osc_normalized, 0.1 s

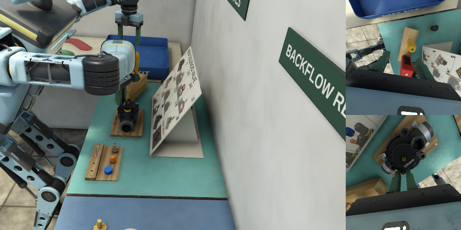R 394 -13 86, 1 0 -100, -44 -90 0, 15. L 389 234 250, 0 0 -100, 95 -32 0, 69. Base. Camera 580 -1047 703, 2 84 -54, 100 3 8

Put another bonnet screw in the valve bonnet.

[0.000, 0.000, 0.003, 0.000, 0.000, 0.000, 0.58, 0.000, 0.000, 0.000, 0.000, 0.000, 0.000, -0.26, 0.000, 0.000, 0.000]
